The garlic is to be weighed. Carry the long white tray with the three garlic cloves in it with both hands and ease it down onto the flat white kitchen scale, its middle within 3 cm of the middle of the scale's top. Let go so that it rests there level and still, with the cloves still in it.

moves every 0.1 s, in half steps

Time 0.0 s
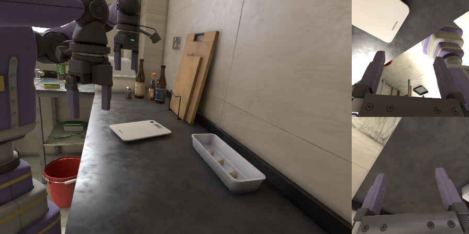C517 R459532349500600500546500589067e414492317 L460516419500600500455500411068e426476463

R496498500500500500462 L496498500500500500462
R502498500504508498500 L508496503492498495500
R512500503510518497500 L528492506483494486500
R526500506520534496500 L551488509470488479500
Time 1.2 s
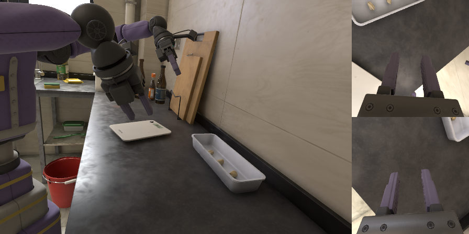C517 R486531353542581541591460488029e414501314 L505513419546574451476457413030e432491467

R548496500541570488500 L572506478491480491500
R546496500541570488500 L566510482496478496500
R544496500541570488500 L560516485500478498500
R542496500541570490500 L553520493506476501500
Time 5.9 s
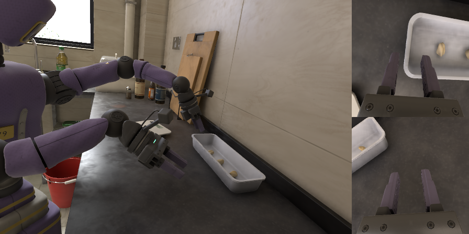C517 R511561351587547488480512403029e423550326 L532567434550586506531488406030e453517446

L510542501
L506538501500500498500
L504530500
L498516500
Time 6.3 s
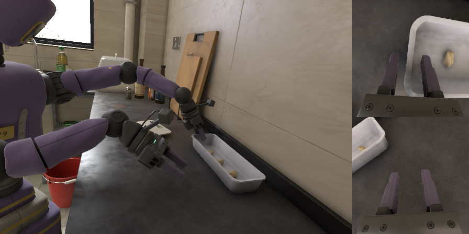C517 R511561351587547488480512403029e423550326 L534576434551586506531488406030e456521443

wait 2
L494496499
hold
L494498497500500500476
hold
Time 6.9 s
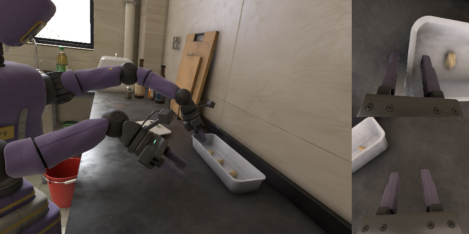C517 R511561351587547488480512403029e423550326 L535577434551586506531488406030e456521443

hold
hold
hold
hold
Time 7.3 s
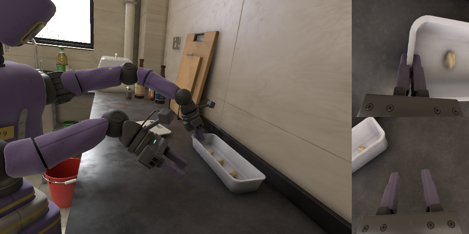C517 R511561351587547488480512403029e423550326 L535577434551586506531488406003e456521443

L494498499500500500497
hold
L492498499
L481498490500502500508
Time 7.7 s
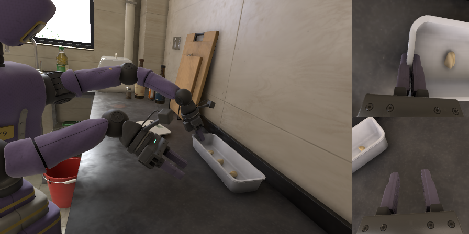C517 R511561351587547488480512403029e423550326 L534577434551586505531488406002e456521443

L472500481500504500500
L476500482500512500500
L485500485500520500500
L497500488500524500500
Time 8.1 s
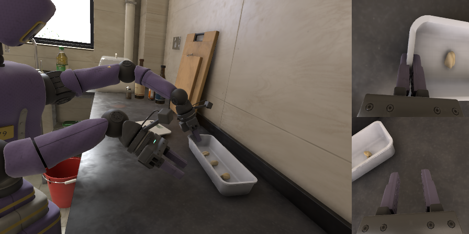C517 R511561351587547488480512403029e423550326 L531577431551586501523488403003e454520446

L503500488500526500500
L505500488500528500500
L507500487500528500500
L507500485500526500500
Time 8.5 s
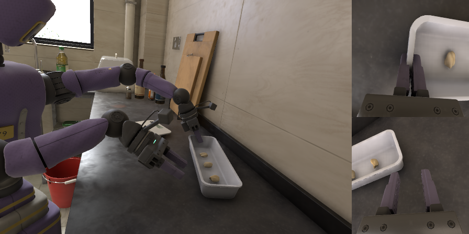C517 R511561351587547488480512403029e423550326 L533577428550586490502487401003e455523446

L506500482502526498500
L502500480500524498500
L498500480500522500500
R496498500 L490500479500516500500
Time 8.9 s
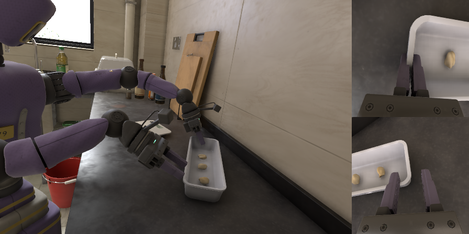C517 R511561351587547488480512403029e423550326 L534577424548586482484488402003e457525444

L484500478500510500500
L485500487
L490500495500502500500
hold
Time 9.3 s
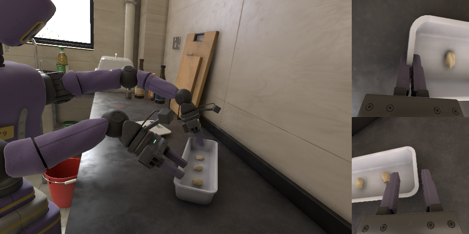C517 R511561351587547488480512403029e423550326 L533577422547586479480488403003e456525444

hold
R508514499
R520532496500498498500e507496517
R525540494e508490519
